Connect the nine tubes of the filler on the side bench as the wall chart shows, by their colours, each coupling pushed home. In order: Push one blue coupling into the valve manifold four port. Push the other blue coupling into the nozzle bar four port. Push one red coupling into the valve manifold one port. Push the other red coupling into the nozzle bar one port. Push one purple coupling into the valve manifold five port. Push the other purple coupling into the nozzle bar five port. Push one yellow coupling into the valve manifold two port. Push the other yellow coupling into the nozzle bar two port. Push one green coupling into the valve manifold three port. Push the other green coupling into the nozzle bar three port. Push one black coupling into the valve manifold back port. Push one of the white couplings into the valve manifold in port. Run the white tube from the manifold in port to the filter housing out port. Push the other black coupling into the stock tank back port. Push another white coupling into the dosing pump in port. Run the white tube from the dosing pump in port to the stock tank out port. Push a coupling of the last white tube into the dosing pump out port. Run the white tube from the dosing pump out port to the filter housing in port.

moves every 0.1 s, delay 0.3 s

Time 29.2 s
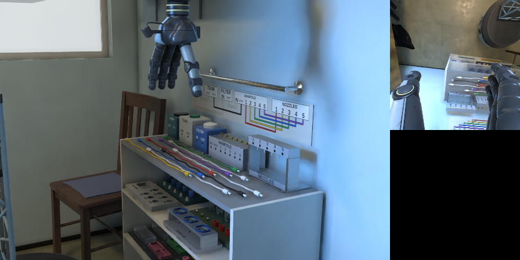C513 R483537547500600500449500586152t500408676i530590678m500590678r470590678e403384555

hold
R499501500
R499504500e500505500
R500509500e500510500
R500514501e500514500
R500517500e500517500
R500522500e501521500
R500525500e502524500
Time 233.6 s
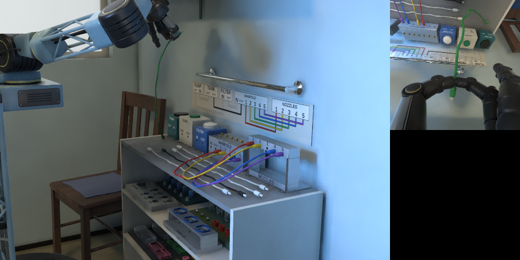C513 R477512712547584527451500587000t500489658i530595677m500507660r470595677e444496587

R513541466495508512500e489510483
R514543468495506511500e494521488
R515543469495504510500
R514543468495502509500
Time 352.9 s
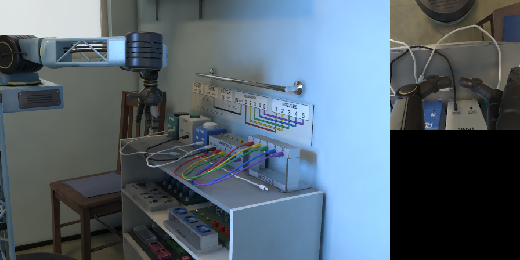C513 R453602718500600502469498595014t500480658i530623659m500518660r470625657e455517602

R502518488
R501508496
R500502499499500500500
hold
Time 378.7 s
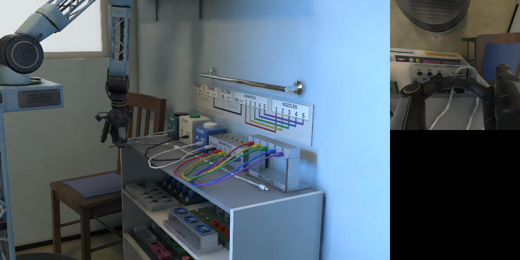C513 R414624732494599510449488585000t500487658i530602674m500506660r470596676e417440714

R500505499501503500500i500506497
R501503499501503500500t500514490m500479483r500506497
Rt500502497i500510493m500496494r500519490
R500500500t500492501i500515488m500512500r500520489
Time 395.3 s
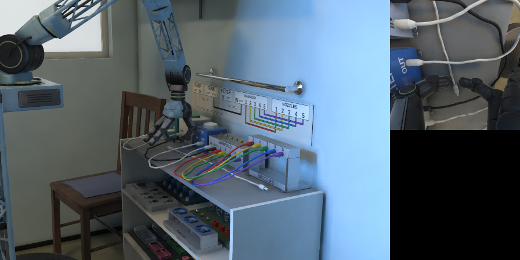C513 R480613705498600499408498462015t500480658i530623658m500518660r470625657e445451648

R493514516501482500500
R493517515500486500500
R495517511500492500500
R498515506
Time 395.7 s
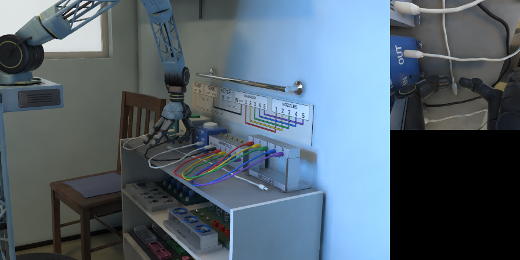C513 R478616709498600499414498449015t500480658i530623658m500518660r470625657e447453649

R498512503
R499509502i500502498
R500505501t500504500m500497500
Rt500505500m500496500
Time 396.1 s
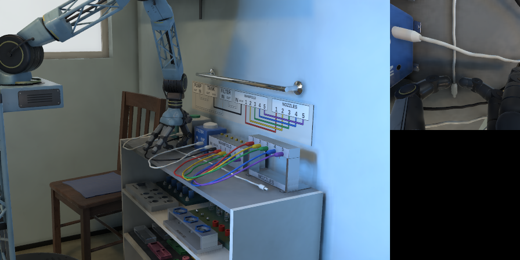C513 R476623713498600499420498440015t500480658i530623658m500518660r470625657e450458653

Ri500502498m500495500
Rt500504500m500495500
Rt500503500m500495500
Rt500503500m500495500
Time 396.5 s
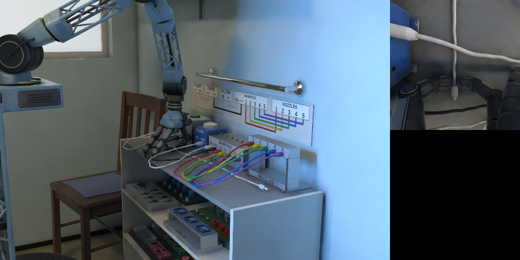C513 R476625713498600499420498440008t500483658i530622659m500515660r470625657e451460654

Rt500504500m500495500
Rt500504500m500495500
Rt500500499m500499499
Rt500508495i500501499m500487492r500496503
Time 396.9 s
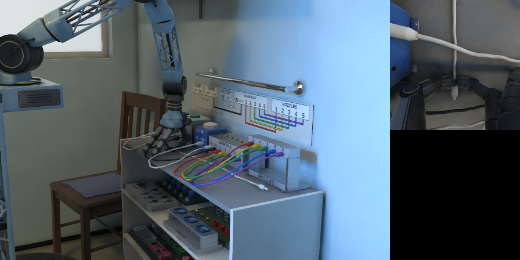C513 R476625713498600499420498441001t500486658i530622660m500510660r470625657e451460654

Rt500515490i500497502m500476483r500493506
Rt500519487i500494505m500471478r500493506
R500492500i500493505r500492506
R500480500i500494505m500474480r500492506
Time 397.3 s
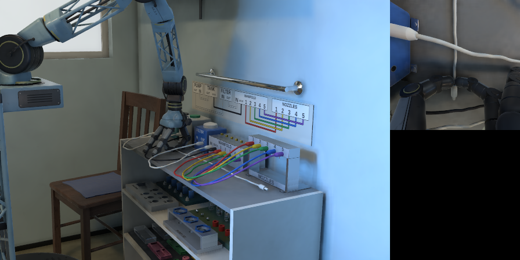C513 R476625713498600499420498440000t500487658i530621661m500508660r470623658e451460654

R499464501501503498500t500516490i500495503m500476483r500492506
R498451502502508496500t500513492i500496502m500480487r500492505
R497446503504513494500t500510495i500495503m500485491r500492505e467455490
R496446504506515493500t500511494i500492504m500483489r500492505e467460481
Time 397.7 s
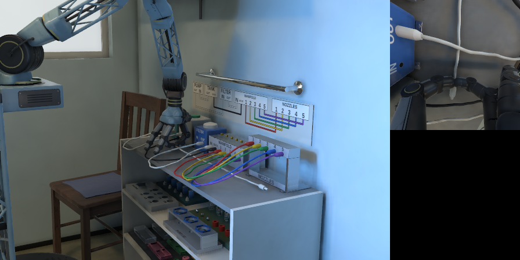C513 R476619713499600499419498441000t500489657i530610669m500506659r470615664e450457653

R497446504507516492500t500514491m500479485r500492505e468466472
R498445504508515492500t500516490m500476483r500492505e468470468
R498445504509514491500t500517488i500495502m500474480r500491504e467472467
R499445505510514490500t500518488i500495502m500472479r500493503e465474469
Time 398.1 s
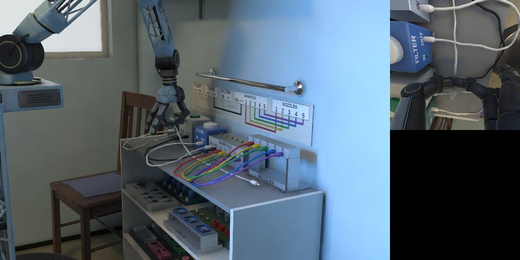C513 R475596715509599505410511458000t500489658i530602673m500506660r470606670e436439648

R501446506512514489500r500495502e463476471
R502446507513514489500e462478473
R502447507514514489500e463481475
R503449507515513489500e465484476
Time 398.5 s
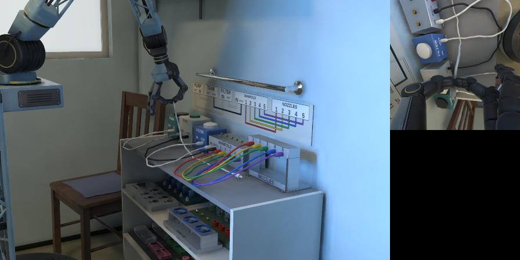C513 R475571717526595515406529482000t500489657i530596676m500507659r470596675e421426635

R503451506516513490500e462481485
R503453506517513491500e457478496
R502455507517513492500e460482497
R502457506518513494500e471491487
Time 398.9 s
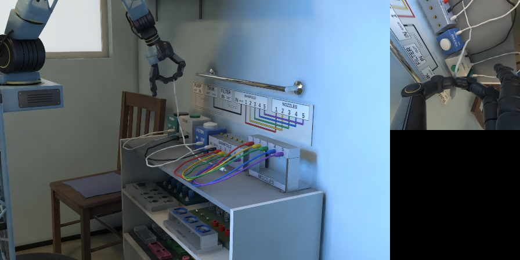C513 R477548720546585526411545509000t500489657i530595676m500506659r470595676e404417625

R504457505519514495500e485502472
R504459504521515496500e501514459
R504462504523516497500e513524452
R504467504522514498500e517527456
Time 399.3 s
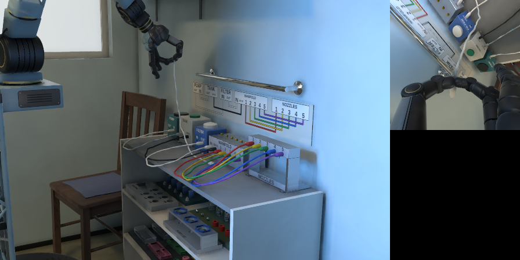C513 R478528723561572535421548539000t500489657i530595676m500506659r470594676e388409622

R504475503518510499500t500519487e515523467
R503480503514507499500t500520485m500470476
R502481503512506499500e518522475
R502481502512506500500e526531471
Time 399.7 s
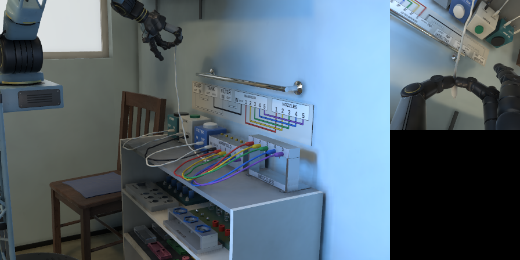C513 R479513725571558540434533568000t500488659i530595676m500508661r470594676e389416606

R502478502512506500500e531538469
R502475502511506500500e533543471
R502474503510505501500e534544475
R502472503509504500500e532542481
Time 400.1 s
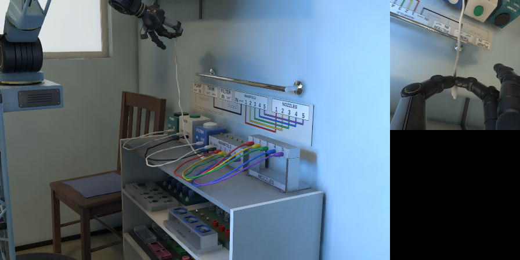C513 R480504726575550543442520579000t500488659i530595676m500508661r470594676e396426595

R503472502507503500500e529537488
R502477502504502500500e521526493
R501482502503501500500e509511498
R501485502
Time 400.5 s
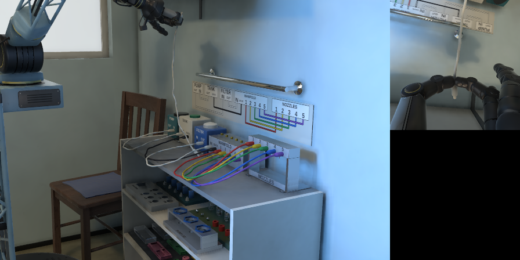C513 R481492727578544545447507585000t500488659i530595676m500508661r470594676e410444584

R500487501501501499500
R500491501501501499500
R500494500
R500496500501500500500
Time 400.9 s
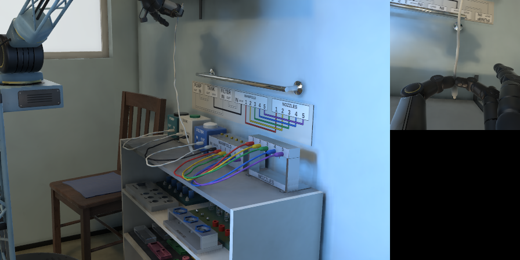C513 R481485727578543545449504586000t500488659i530595676m500508661r470594676e415450582

hold
hold
hold
hold
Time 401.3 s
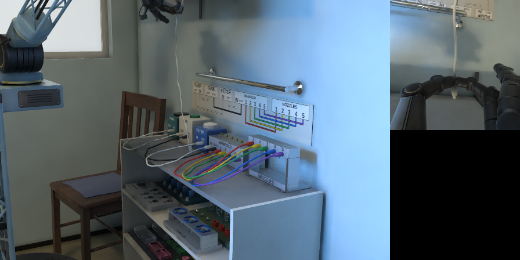C513 R481482728579542545449503586000t500488659i530595676m500508661r470594676e414450582

hold
hold
R498499500
R496498500499501500500
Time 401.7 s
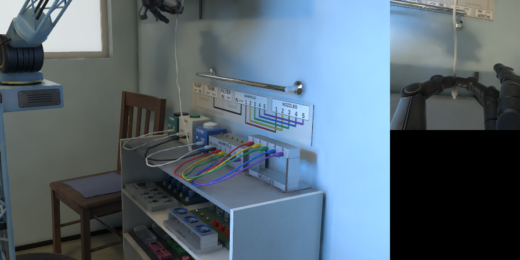C513 R481482728579542545449503586000t500488659i530595676m500508661r470594676e414450582

R494497500
R493497501
R492497501
R491497501
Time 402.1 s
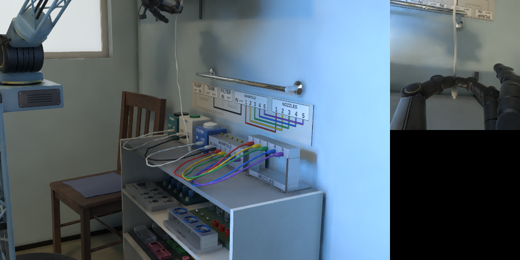C513 R480482728579542544450504586000t500488659i530595676m500508661r470594676e414449582

R491497501
R492498500
R492498500
R493498500
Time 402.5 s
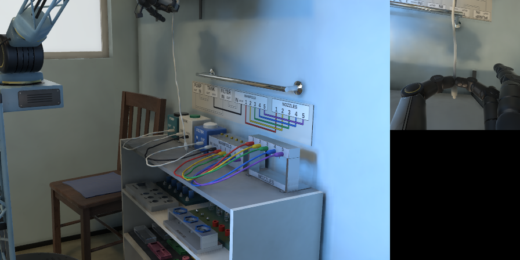C513 R477480728579542544450504586000t500488659i530595676m500508661r470594676e413447583

R494498500
R496499500
R497499501
R498500501
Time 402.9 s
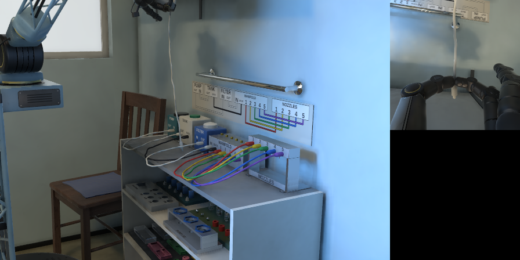C513 R474480728579542544450504587000t500488659i530595676m500508661r470594676e412446583

hold
R499500500
hold
hold
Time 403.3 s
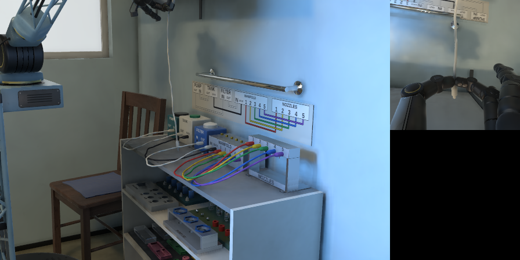C513 R472480728579542544450504587000t500488659i530595676m500508661r470594676e411446583

hold
hold
hold
R499501491
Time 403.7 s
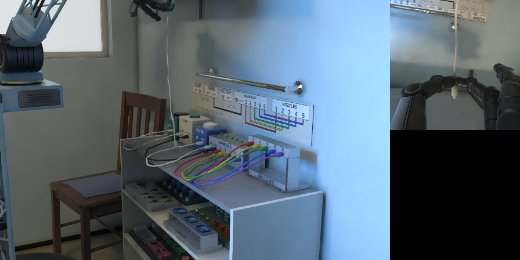C513 R472479728579542544450504587000t500488659i530595676m500508661r470594676e411446583

R498503481
R495506471
R490510468500500501500
R479517474498500504500e480509477
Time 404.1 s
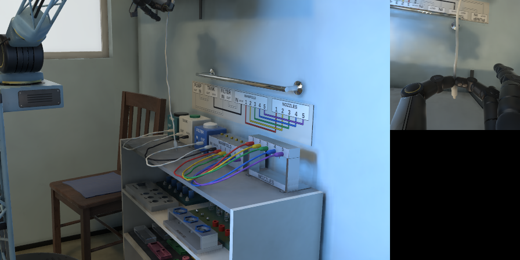C513 R472480726579542544450504587000t500488659i530595676m500508661r470594676e411447581

R469522484495500508500e482498489
R462527492492501514500e488489501
R460531496490501520500e495484510
R462534501488501523500
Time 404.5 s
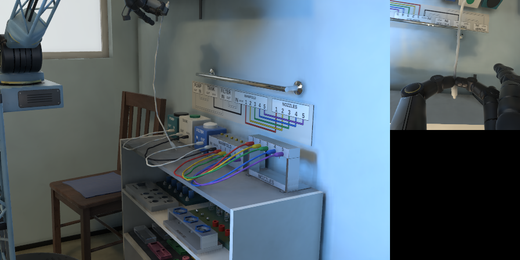C513 R465486714577546543450503586000t500488659i530595676m500508661r470594676e403453570

R465537507487501524500
R472541515487500522500
R477542521488499518500
R480541526489498515500
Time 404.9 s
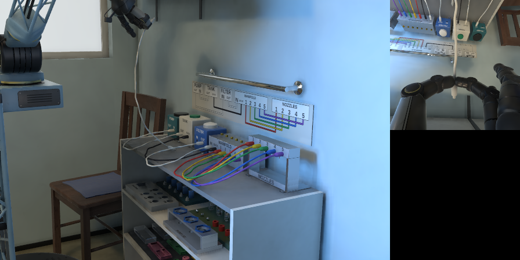C513 R448500713561571534450501587000t500488659i530595676m500508661r470594676e401448572

R481539529490496513500
R482536529492495510500e530493549
R483534529493495509500e530498548
R483534528493495509500e525497549
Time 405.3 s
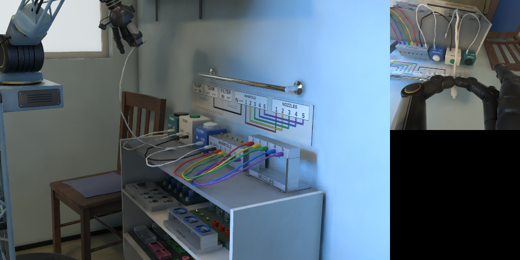C513 R437519722540589522448503585000t500488659i530595676m500508661r470594676e411439591

R485536528494496508500e509484552
R487536527495497508500e496474554
R490533525496499507500e492476553
R494531524497500507500e500489547
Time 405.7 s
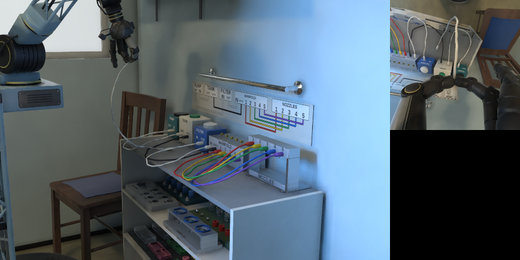C513 R430535735526595514441505581000t500488659i530595676m500508661r470594676e423436613

R498531525498500506500
R502531526498500506500
R505533527498499506500
R508537528498499506500e535534536
